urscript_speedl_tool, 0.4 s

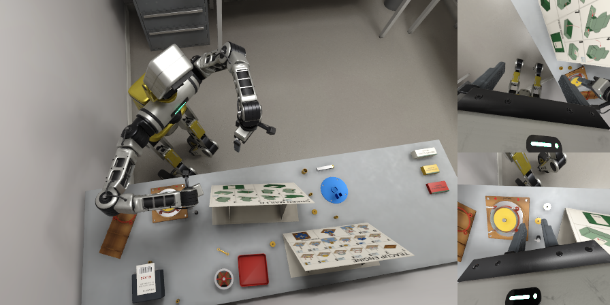R -158 1164 267, -14 94 32, 91 0 41, 30. L 83 966 438, 0 100 0, -59 0 -81, 110. Base. Camera 1329, 1 93 36, 100 -2 0

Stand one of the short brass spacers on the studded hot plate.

speedl(in_tool([-0.005, -0.008, 0.002, 0.01, -0.02, 0.08]), a=5) # right
rq_move(184) # right
speedl(in_tool([0.000, 0.001, 0.000, 0.00, 0.00, 0.00]), a=5) # left
rq_move(0) # left
set_base([0.000, 0.000, -0.005])
